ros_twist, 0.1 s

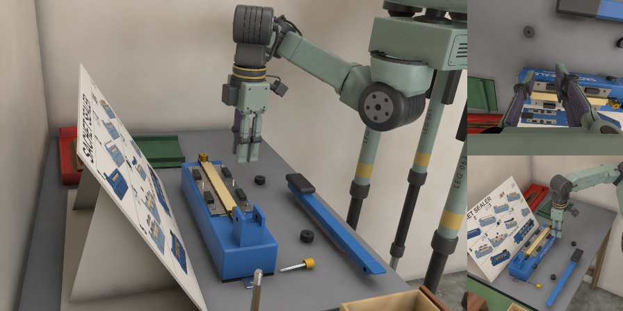R 565 -62 868, 0 0 -100, 8 100 0, 35. Base. Camera 986 619 1201, -47 -79 -40, -87 48 7

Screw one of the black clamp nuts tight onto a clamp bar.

twist: {linear: {x: -0.192, y: -0.087, z: -0.165}, angular: {x: 0.03, y: 0.02, z: 0.57}}
gripper: {position: 0.035}
cmd_vel: {linear: {x: 0.000, y: 0.000}, angular: {z: 0.00}}
